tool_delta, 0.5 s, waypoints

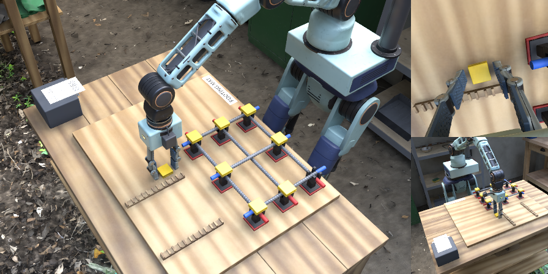R -110 1003 813, 0 100 1, 82 -1 57, 52. Base. Camera 1893, 0 73 68, 100 0 0

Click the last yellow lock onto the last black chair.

R500500500500500500461 B500500500
